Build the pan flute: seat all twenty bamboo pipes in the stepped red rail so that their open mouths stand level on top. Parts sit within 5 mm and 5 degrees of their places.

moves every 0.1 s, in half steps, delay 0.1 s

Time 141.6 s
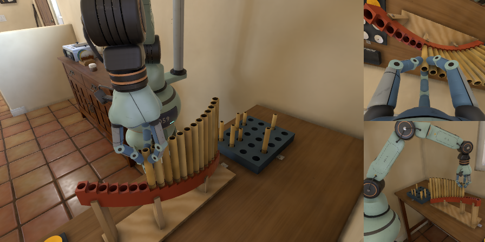C531 R478565329501600497588500547010t500488645i511507646m488507646e472473412

Rt500499500i501500500m499501500
R500500498t500497500i503501500m498501500
R500496498t500495500i504502500m496502500
R500486500t500489500i509505500m492505500
R500472500t500490501
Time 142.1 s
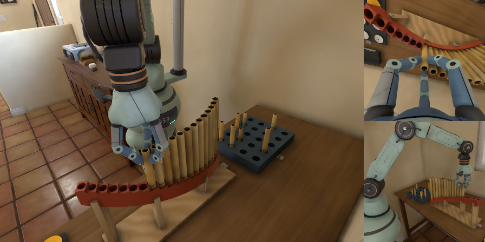C531 R479564329501600497588500547021t500482646i515509646m483510646e472473413

R504460502i506504501
R512454505m498501501
R529458513
R548468523
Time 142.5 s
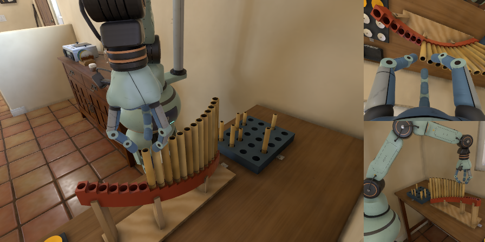C531 R482555330501600497588500547034t500475646i521513647m478513647e473470416

R571480535502502500500
R586490543
R594498546
R596500548
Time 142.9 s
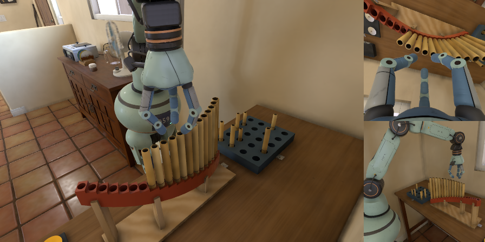C531 R499552339501600497589500546034t500475647i521513647m478513647e479467422

R596504548502502500500
R592506547
R591514551502502498500
R591520553502502498500
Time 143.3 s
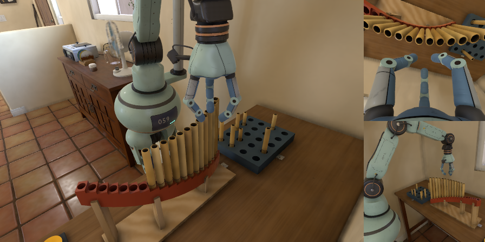C531 R519554350501600498589500545034t500475647i521513647m478513647e485466427

R585528555502502500500
R581536558
R575540558500502500500
R572544560
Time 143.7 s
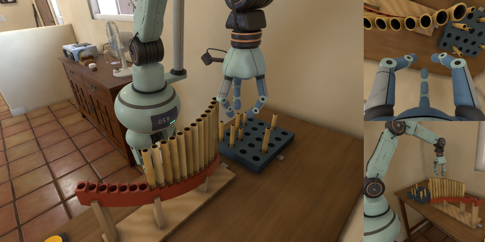C531 R537561362500600499590501543034t500475647i521513647m478513647e492466430

R574546560502502498500
R572546560502502498500
R572548560
R569548557502502500500
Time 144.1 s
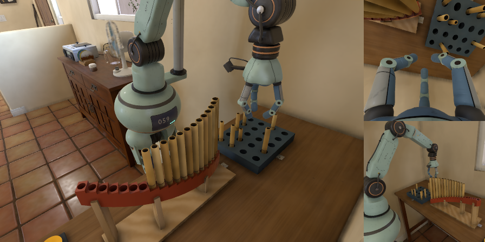C531 R553572375500600499591500542034t500475647i521513647m478513647e500469431

R563550553
R552548541
R537544530
R524538519
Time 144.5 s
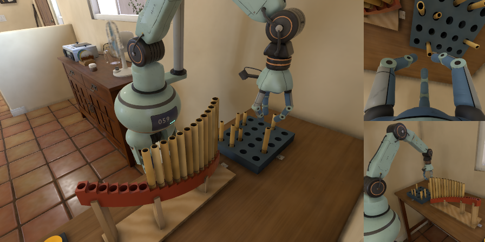C531 R565582385500600500591500542034t500475647i521513647m478513647e508473431

R511530511
R504520504
hold
hold
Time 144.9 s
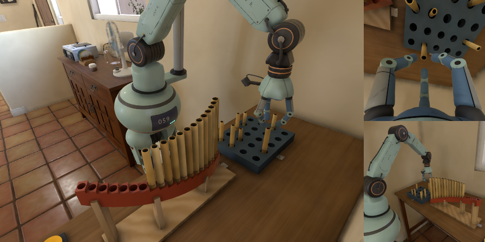C531 R567587386500600500591500542034t500475647i521513647m478513647e510475431

hold
R500512500
R500524500
R500534500
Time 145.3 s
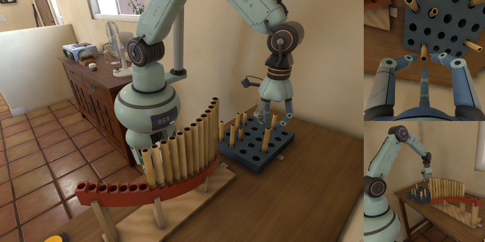C531 R566588387500600500591500542034t500475647i521513647m478513647e510475431

R500538500
R500534500
R500524500
hold
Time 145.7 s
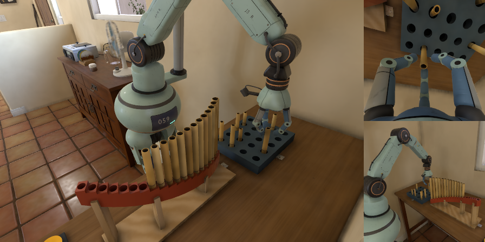C531 R567596386500600500591500542034t500475647i521513647m478513647e513479428

hold
R498500500
hold
hold
hold
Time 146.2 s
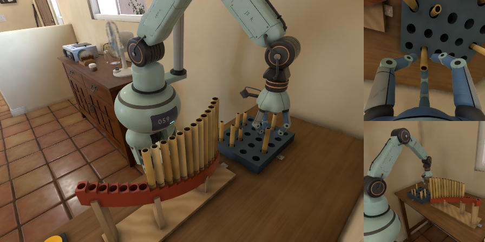C531 R566597386500600500591500542034t500475647i521513647m478513647e513479428

Rt500512500i490494500m511493499
hold
Rt500507500i495496500m505497500
Rt500505498i492495497m508496497
Rt500510495i486492492m514492492
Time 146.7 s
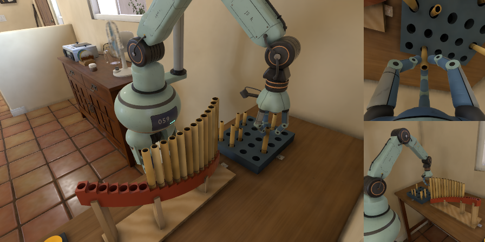C531 R566597386500600500591500542015t500485647i514508647m487507647e513479428

Rt500514492i481489488m519489488
R500494500t500514493
R500482500
R502464500i484490490
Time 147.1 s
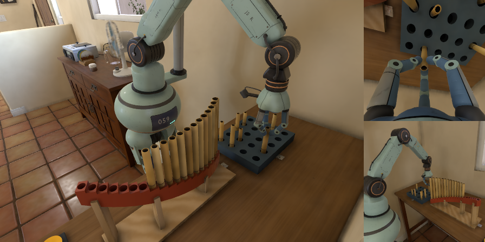C531 R566596386500600500591500542010t500487646i511507646m489506645e513478429

R502444500
R495434493m516490490
R482436482
R467442465
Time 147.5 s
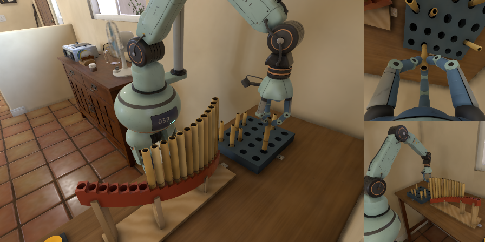C531 R566583385500600500591500542010t500487646i511506646m489506645e508473431

R451444447
R440450436
R433456431
R431458429
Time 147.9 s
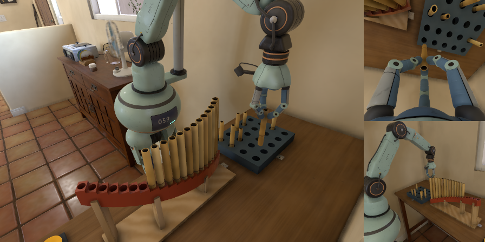C531 R554572374500600500591499542010t500487646i511506646m489506645e500470429

R431462429
R431466429t500514493i483489489m517489489
R429466427
R429466427t500515492i482489488m518488488
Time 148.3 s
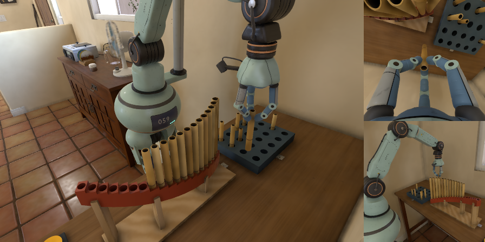C531 R539564358501600500591499542010t500487646i511506646m489506645e494470425

R427466428
R425470430t500516491
R424472432
R420476436
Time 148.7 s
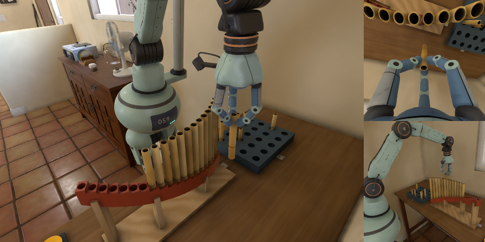C531 R523556342500600500591499542010t500487646i511506645m489506645e488472418

R418480439
R413482441
R411484441
R407486444
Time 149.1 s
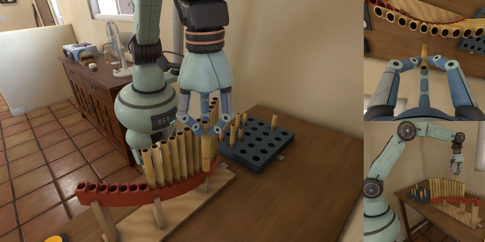C531 R504552329500600500591500542009t500487646i511506645m489506645e481476411

R409486449
R412488457
R419490470
R431492491
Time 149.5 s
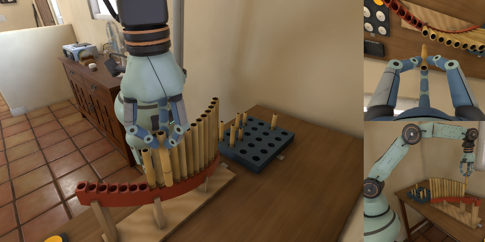C531 R487549320500600500591500542009t500487646i511506645m489506645e476480405

R440494512
R457498528
R472508537
R489514533
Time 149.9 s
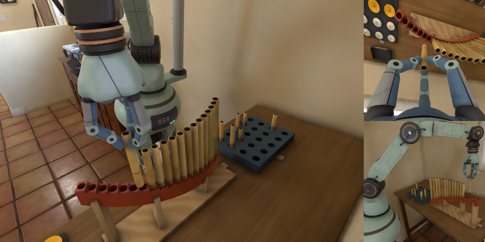C531 R473549322500600500591500542009t500487646i511506645m489506645e470476409

R496516520
R499514508i482488488m518487488
R502510502
R502504500
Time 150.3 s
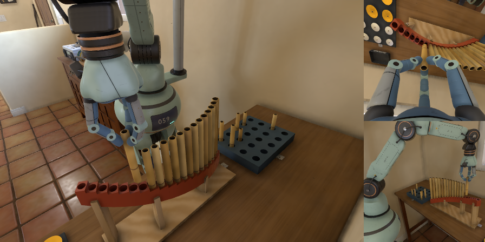C531 R472551326500600500591500542010t500487646i511506645m489506645e470474411

hold
hold
R504504502
R508510503
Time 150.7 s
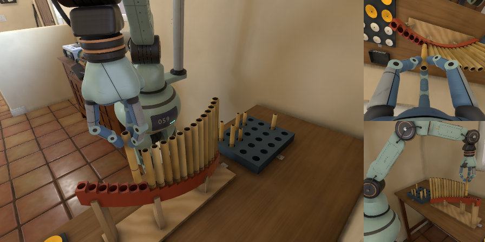C531 R473552326500600500591500542009t500487646i511506645m489506646e470474411

R508510503
R508508503
R504512500
R502516500
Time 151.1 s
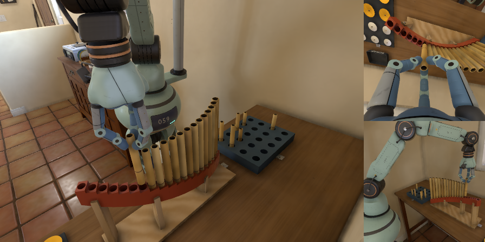C531 R474555326500600500591500542009t500487646i511506645m489506646e471474411

R500520500
R500520500
hold
R500504500
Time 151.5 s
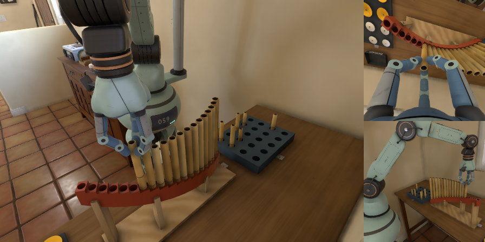C531 R474558326500600500591500542009t500487646i511506645m489506646e471474410

hold
hold
R500506500
R502514502i483488488
R502524502498500500500
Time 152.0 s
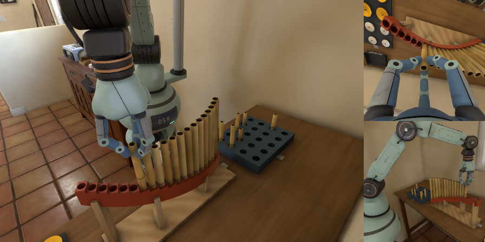C531 R474560326500600500591500542009t500487646i511506645m489506646e471475410

R500530502
R500526500
R500520500
R500510500
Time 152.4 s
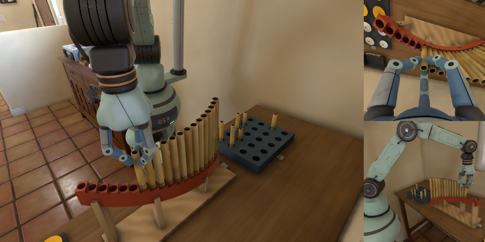C531 R474565327500600499591500542010t500487646i511506645m489506646e471475410

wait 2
Rt500512494i487491492m513490491
R500500500t500504498i495497498m505496498
R500498500t500499500i501500500m499500500
R500496500t500497500i503502500m497502500
R500486500t500496500i504502500m496503500
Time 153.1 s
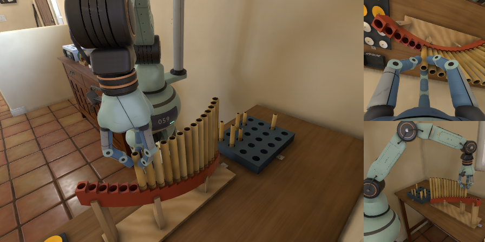C531 R474565327500600499591500542013t500485646i513506646m488506646e471475410

R500474500t500490500i509506500m491506500
R502460502t500492500
R507452507
R522458516
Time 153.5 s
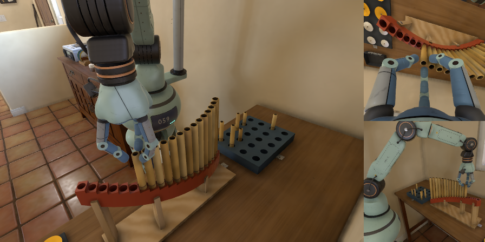C531 R475558327500600499591501542031t500476646i520511646m480511646e471473412

R539470528
R560480544500502500500i500500501
R577488556t500500501
R582494561
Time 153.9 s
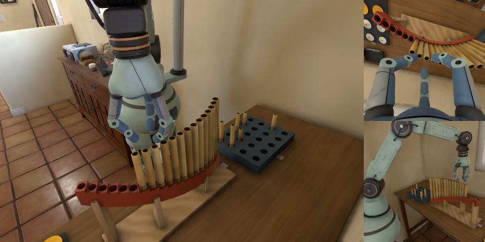C531 R485552334500600499591501541034t500475646i522513647m478512646e475468420

R584498563502502500500
R584500563
R584500561
R584502563
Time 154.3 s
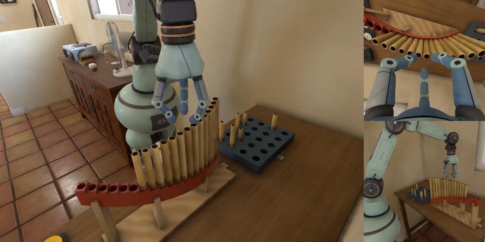C531 R503552348499600499592501540034t500475647i522512647m478512646e480463429

R586502563502502498500
R586502563
R582504563500502498500
R582510564
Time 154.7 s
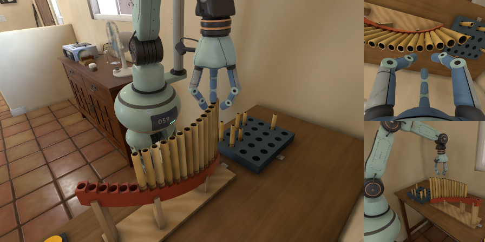C531 R522553362500600499592501539034t500475647i522512647m478513646e485461436

R580516566502502500500
R571528569502502500500
R563538571500502498500
R551548571
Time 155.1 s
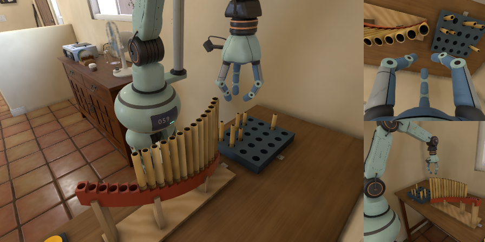C531 R538557377499600499593501538034t500475647i522512647m478513646e489461440

R537556568
R518566560502502498500
R501572550
R488572541
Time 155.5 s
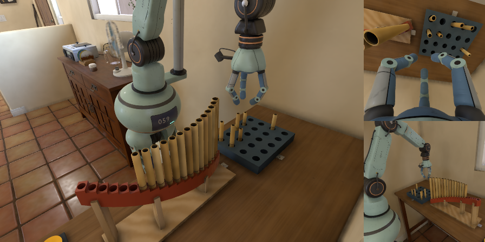C531 R545568390500600500593500537034t500475647i522512647m478513646e492461441

R483570532
R482562522
R487548513
R491532505
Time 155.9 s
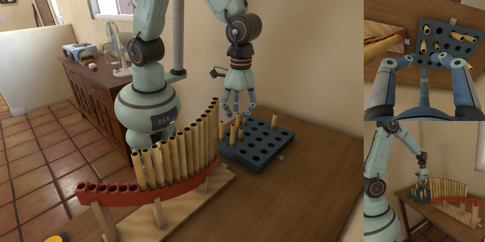C531 R542585397500600500593500536034t500475647i522512647m478513646e495463439

R496520502
R498510500
hold
hold
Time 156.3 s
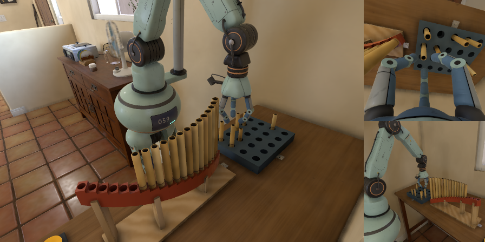C531 R541589397501600500593499536034t500475647i522512647m478513646e496464438

R500510498
R500524498
R500536498
R500540500
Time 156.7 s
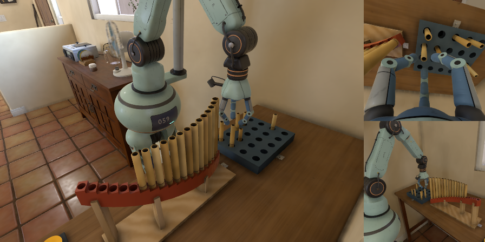C531 R541591397501600500593499536034t500475647i522512647m478513646e497465437

R500534500
R500522500
R500510500
hold
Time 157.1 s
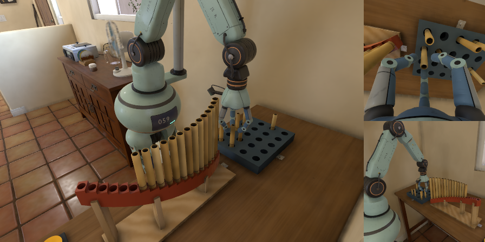C531 R541598397500600500593500536034t500475647i522512647m478513646e501468434

hold
Rt500507500i494497500m504498501
Rt500513500i489494500m510494501
Rm510494500
Rt500506499i494497499m506497499
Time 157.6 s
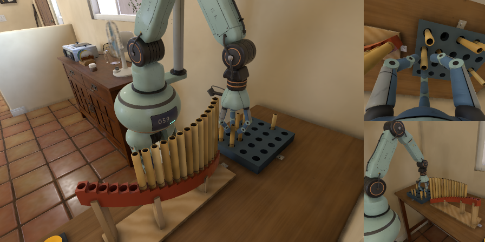C531 R541598397501600500593499536019t500484647i516509647m483510647e501468434

Rt500503498i496498498m504498498
Rt500507496i491495495m508495495
Rt500511495i486492492m514492492
Rt500516492i481489488m520489488
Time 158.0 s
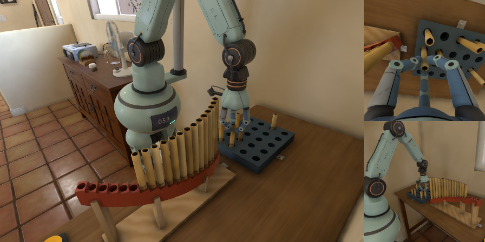C531 R541598397501600500593499536011t500488646i512507646m487507646e501468434

R500498500t500516492i480488487m521488487
R500488500m522488486
R500474500i481489487
R500448500t500514492i482490488m520488487
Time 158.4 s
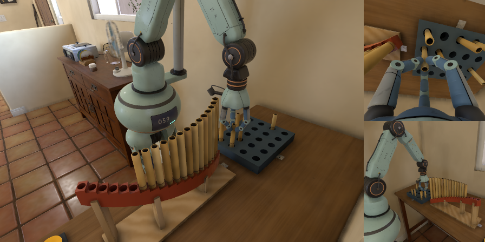C531 R541597397500600500593500536008t500490646i510505646m487507646e499467435

R502424502i482491489m519489488
R501408510t500513493i483492489
R498402518
R488404519i483492490m518489489
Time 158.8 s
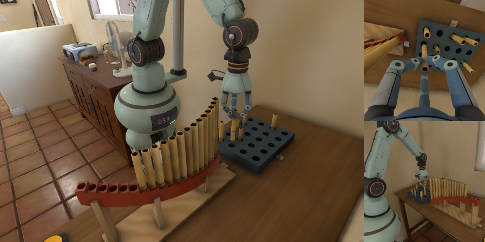C531 R541579399501600500593499537009t500490646i510505646m487507646e490459444

R476410516
R457418504
R439426492t500512493
R426442477i484492490
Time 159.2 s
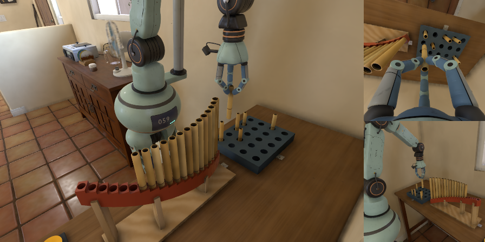C531 R534560401501600500593499536009t500490646i510506646m487507646e478454455

R419454462
R417468449
R416480439t500513493i482492489m520489487
R417488429
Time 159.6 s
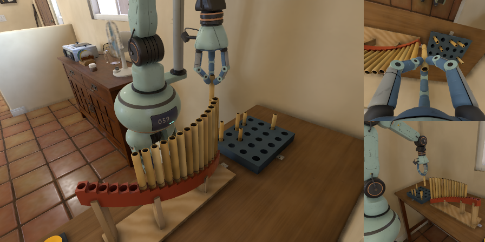C531 R516551392501600500593499537009t500489646i510506646m487507646e473452458

R423492426
R425494422
R424496420
R428496420
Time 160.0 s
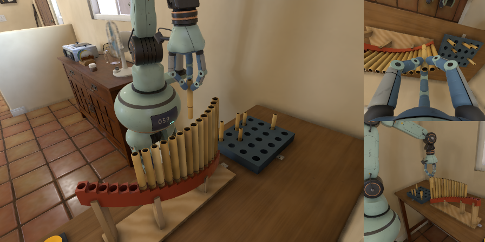C531 R499549376501600500593499537009t500490646i510506646m487507646e473454451

R428496420
R428498420500502502500
R428498418
R428498416
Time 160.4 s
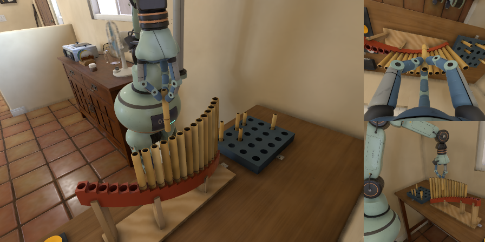C531 R485548361501600501593499536009t500490646i510506646m487507646e473456442

R432498419
R436498417
R442500416
R462502422
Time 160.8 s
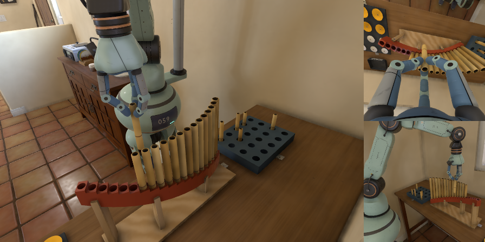C531 R470547343501600501593499536009t500490646i510506646m487507646e469463426

R479506428
R502512442
R516516457
R519518476
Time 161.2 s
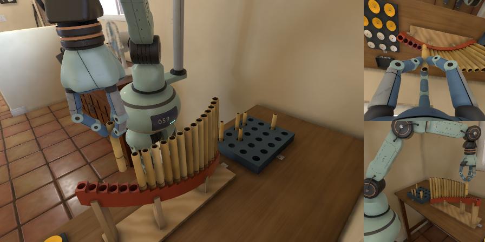C531 R466549326500600501593500536009t500490646i510506646m487507646e468474411

R511516489
R502512496498500500500
R500506500
hold
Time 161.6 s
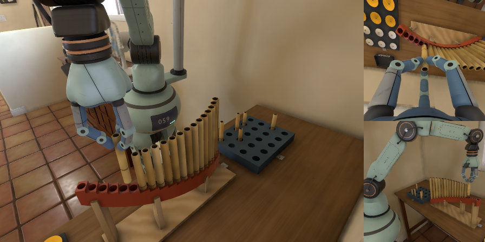C531 R468552324500600500593500536009t500490646i510506646m487507646e468475409

hold
hold
R502504502t499513493i482493489
R506510505498500498500
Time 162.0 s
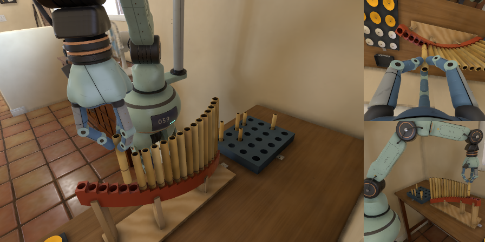C531 R468552324500600500593500536009t500490646i510506646m487507646e468475410

R508510505498500496500
R506510503
R502514500
R502518500t499513493m521489487
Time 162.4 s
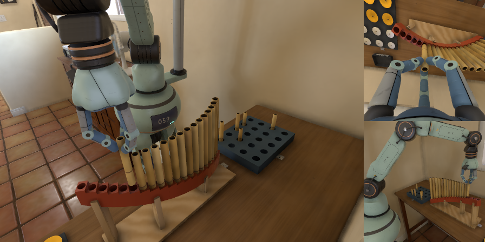C531 R469554325502600499593499536009t500490646i510507646m487507646e468474410

R500520500t499513493
R500518500t499513493
R500510500t499513493
Rt499513494i483492490
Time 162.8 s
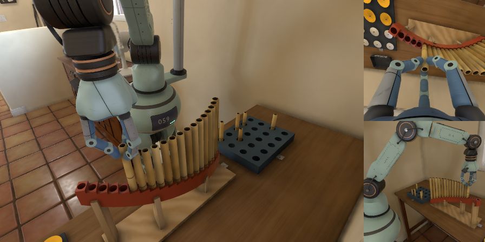C531 R469558325502600499593498536009t500490646i510507646m487507646e468475409

Rt499513494
Rt499512493m521490487
R500502500t499511494i485493491m520491488
R500508500t499510495i487494493m518491490
